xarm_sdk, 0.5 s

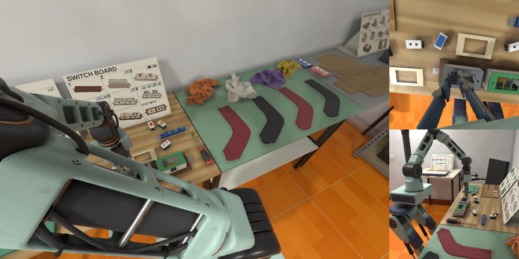R 385 219 92, 0 0 -100, 40 -92 0, 19. Base. Camera -8 105 688, 60 -25 -76, -38 -93 0
arm.set_servo_cartesian([385.0, 219.3, 92.4, 180.0, -0.1, 23.8])
arm.set_gripper_position(115)
base.move(0.0, 0.0, 0.0)

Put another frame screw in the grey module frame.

arm.set_servo_cartesian([438.5, 153.8, 92.9, 179.9, 0.0, 86.3])
arm.set_gripper_position(114)
base.move(-0.1, 0.0, 0.0)
